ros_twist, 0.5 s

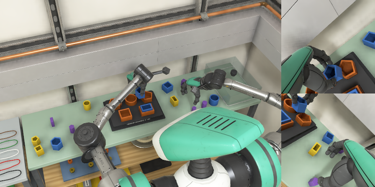R 550 -218 892, 2 6 -100, 98 22 3, 60, tips 15 9 125, 24 84 125, 6 84 125, -10 40 66, -21 39 60. L 653 -16 916, -1 0 -100, -100 8 1, 32, tips 15 -22 124, 24 -69 125, 7 -69 125, -10 -42 56, -22 -42 51. Base. Camera -303 346 1975, 64 -24 -73, -36 -93 0

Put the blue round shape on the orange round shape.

right_twist: {linear: {x: -0.026, y: -0.208, z: -0.014}, angular: {x: -0.10, y: 0.02, z: 0.20}}
right_gripper: {position: 0.060}
right_thumb: {thumb_x: 0.000, thumb_y: 0.000, thumb_z: 0.000}
right_index: {index_x: 0.000, index_y: 0.000, index_z: 0.000}
right_middle: {middle_x: 0.000, middle_y: 0.000, middle_z: 0.000}
right_ring: {ring_x: 0.000, ring_y: 0.000, ring_z: 0.000}
right_little: {little_x: 0.000, little_y: 0.000, little_z: 0.000}
left_twist: {linear: {x: 0.008, y: -0.050, z: -0.004}, angular: {x: 0.00, y: -0.01, z: 0.02}}
left_gripper: {position: 0.017}
left_thumb: {thumb_x: 0.000, thumb_y: 0.000, thumb_z: 0.000}
left_index: {index_x: 0.000, index_y: 0.000, index_z: 0.000}
left_middle: {middle_x: 0.000, middle_y: 0.000, middle_z: 0.000}
left_ring: {ring_x: 0.000, ring_y: 0.000, ring_z: 0.000}
left_little: {little_x: 0.000, little_y: 0.000, little_z: 0.000}
cmd_vel: {linear: {x: 0.000, y: 0.000}, angular: {z: 0.000}}
